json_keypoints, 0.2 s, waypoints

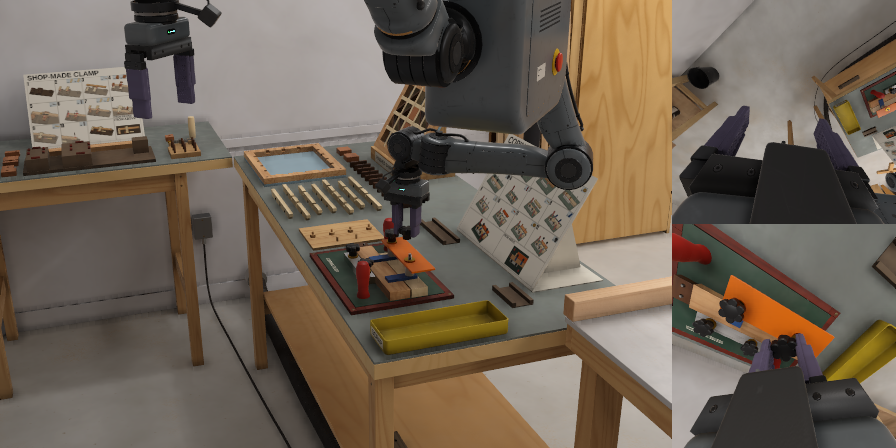R 277 -243 143, 0 -1 -100, -100 6 0, 34. L 371 466 593, 0 0 -100, 0 -100 0, 94. Base. Camera -460 1457 883, 45 -82 -36, -88 -47 -2
{"right": {"points": [277.3, -242.4, 262.8, 304.0, -244.8, 142.8, 250.5, -241.6, 142.8]}, "left": {"points": [370.8, 466.2, 713.1, 370.7, 409.2, 593.2, 370.7, 523.2, 593.1]}, "base": [0.0, 0.0, 0.000]}

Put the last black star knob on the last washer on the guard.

{"right": {"points": [262.8, -232.1, 252.8, 272.3, -232.1, 132.8, 252.3, -231.9, 132.9]}, "left": {"points": [370.9, 465.9, 713.4, 370.9, 409.0, 593.3, 370.9, 523.0, 593.4]}, "base": [0.1, 0.0, 0.000]}
